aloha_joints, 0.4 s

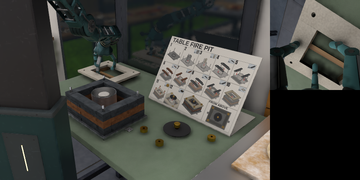R joints 16 34 43 53 -66 92, 594 -40 38, 12 15 -98, -59 -78 -19, 94, tips 0 -57 153, 47 27 152, -47 27 152. Torso joints 826. Base. Camera -805 -463 603, 89 15 -44, 16 -99 -2
[0.285, 0.585, 0.753, 0.925, -1.144, 1.613, 0.64, 0.000, -0.057, 0.153, 0.047, 0.027, 0.152, -0.047, 0.027, 0.152, 0.826, 0.000, 0.000, 0.000]

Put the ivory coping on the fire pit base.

[0.265, 0.602, 0.738, 0.879, -1.135, 1.649, 0.91, 0.000, -0.070, 0.153, 0.068, 0.039, 0.152, -0.069, 0.040, 0.151, 0.826, 0.000, 0.000, 0.000]
